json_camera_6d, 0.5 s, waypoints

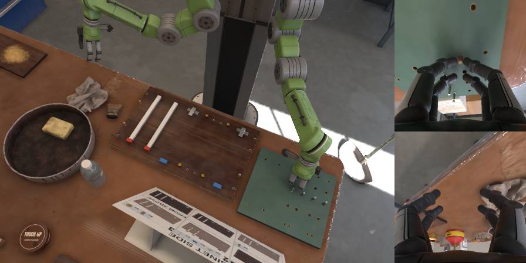R -473 -345 1297, -33 60 73, 50 77 -41, 72, tips 18 -44 146, 18 44 146, -18 44 146, -18 -44 146. L 379 180 1089, 11 59 80, 63 -66 40, 9, tips 18 12 147, 18 -13 147, -18 -13 147, -18 13 147. Base. Camera 1064, 3 -49 -87
{"right": {"position": [-0.473, -0.345, 1.297], "rotation": [0.805, -0.228, 0.547, 0.496, 0.766, -0.410], "gripper": 0.072, "thumb": [0.018, -0.044, 0.146], "index": [0.018, 0.044, 0.146], "middle": [-0.018, 0.044, 0.146], "ring": [-0.018, -0.044, 0.146]}, "left": {"position": [0.379, 0.180, 1.089], "rotation": [-0.767, -0.466, 0.442, 0.633, -0.663, 0.400], "gripper": 0.009, "thumb": [0.018, 0.012, 0.147], "index": [0.018, -0.013, 0.147], "middle": [-0.018, -0.013, 0.147], "ring": [-0.018, 0.013, 0.147]}, "base": [0.000, 0.000, 0.000]}

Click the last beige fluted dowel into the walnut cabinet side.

{"right": {"position": [-0.474, -0.345, 1.297], "rotation": [0.805, -0.228, 0.547, 0.496, 0.765, -0.411], "gripper": 0.073, "thumb": [0.018, -0.044, 0.146], "index": [0.018, 0.044, 0.146], "middle": [-0.018, 0.044, 0.146], "ring": [-0.018, -0.044, 0.146]}, "left": {"position": [0.379, 0.179, 1.089], "rotation": [-0.767, -0.465, 0.442, 0.633, -0.663, 0.400], "gripper": 0.000, "thumb": [0.018, 0.007, 0.146], "index": [0.018, -0.008, 0.146], "middle": [-0.018, -0.005, 0.147], "ring": [-0.018, 0.005, 0.147]}, "base": [0.000, 0.000, 0.000]}
